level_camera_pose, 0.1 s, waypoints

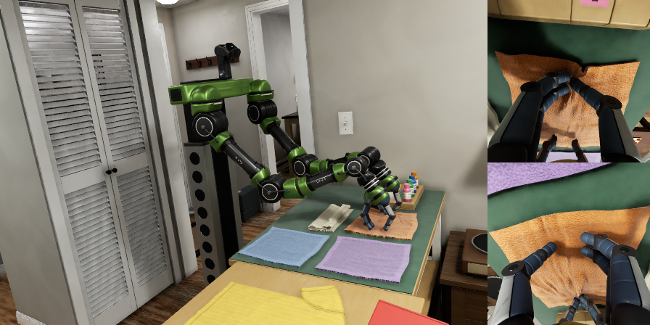R 432 591 1315, 0 100 -1, -79 0 62, 36, tips 0 -27 145, 12 26 147, -12 26 146. L 523 596 1456, 0 100 0, 83 0 -56, 0, tips 0 11 146, 12 -6 147, -12 -5 148. Base. Camera 1437, -3 22 98, 99 12 0
R608648579500600499421500562036t500500500i500500500m500500500 L631649614500600500583500444000t500500500i500500500m500500500 B500500500

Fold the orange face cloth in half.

R608649579500600499421501561036 Lt500477488i500518491m500520489
